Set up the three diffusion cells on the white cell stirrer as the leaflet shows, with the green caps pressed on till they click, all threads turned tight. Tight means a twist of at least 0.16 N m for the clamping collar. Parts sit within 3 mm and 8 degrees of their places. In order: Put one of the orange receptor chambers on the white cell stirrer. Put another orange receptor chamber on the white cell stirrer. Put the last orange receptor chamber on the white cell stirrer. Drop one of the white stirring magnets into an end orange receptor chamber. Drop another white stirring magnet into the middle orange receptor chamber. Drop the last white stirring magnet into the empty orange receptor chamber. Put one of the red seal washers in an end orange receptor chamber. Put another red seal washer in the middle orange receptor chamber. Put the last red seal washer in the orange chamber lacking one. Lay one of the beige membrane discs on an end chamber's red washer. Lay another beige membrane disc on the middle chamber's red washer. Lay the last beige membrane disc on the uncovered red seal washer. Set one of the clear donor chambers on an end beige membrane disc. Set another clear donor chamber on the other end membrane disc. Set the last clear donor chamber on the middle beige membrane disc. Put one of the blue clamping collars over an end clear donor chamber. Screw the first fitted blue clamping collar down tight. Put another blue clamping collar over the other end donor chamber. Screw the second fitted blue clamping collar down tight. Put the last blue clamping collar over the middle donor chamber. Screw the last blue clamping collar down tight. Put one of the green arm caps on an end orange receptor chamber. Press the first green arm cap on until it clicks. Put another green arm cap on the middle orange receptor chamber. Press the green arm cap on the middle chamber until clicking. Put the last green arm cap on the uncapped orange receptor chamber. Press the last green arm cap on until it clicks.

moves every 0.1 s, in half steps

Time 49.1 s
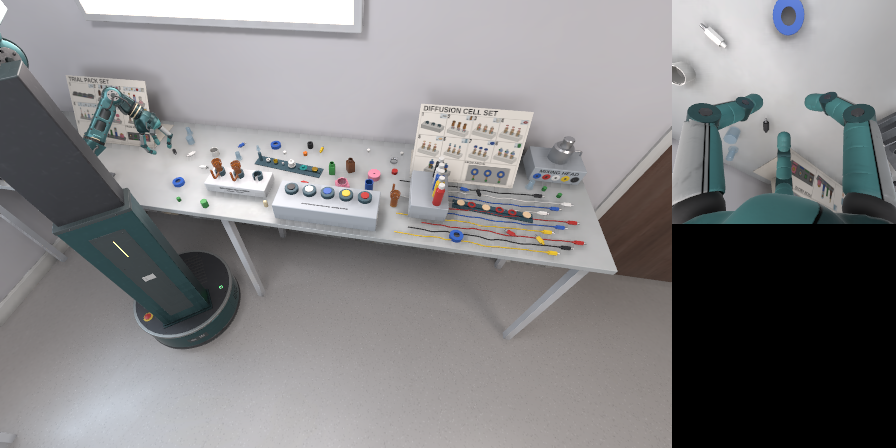C552 R300717520500600499401500490056t500464652i531518652m468518652e260683463

B460501481
B454501478
R500500497 B448501476
B443501475
B437502471
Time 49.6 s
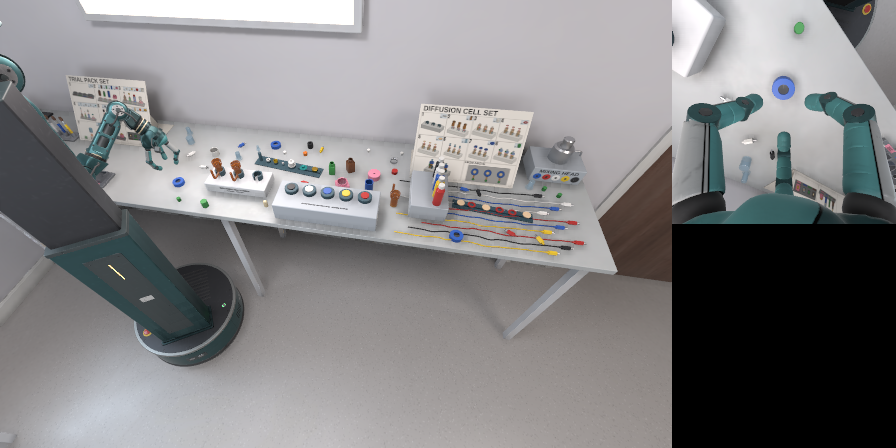C552 R317717493500600499400500498056t500464652i531518652m468518652e271683441

B433502469
B430502468
B428502467
B425503465
R500500500 B424503465
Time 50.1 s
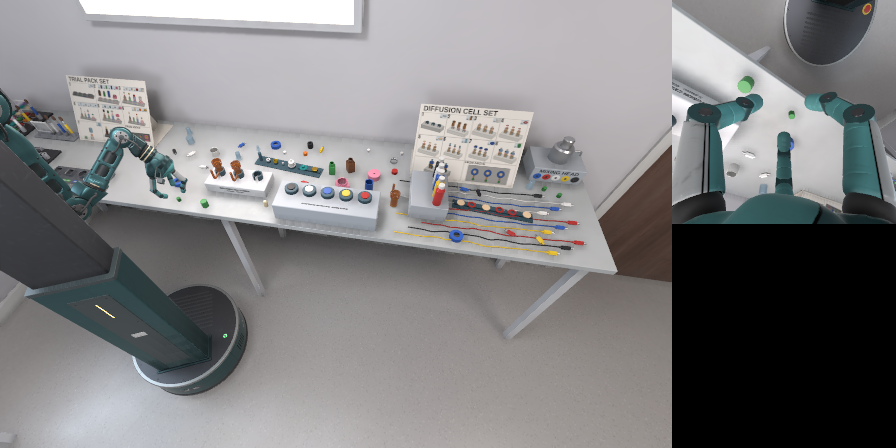C552 R337717453500600500401500511056t500464652i531518652m468518652e285683407

B424503466
B425502468
B426502467
B428502467
B431502467
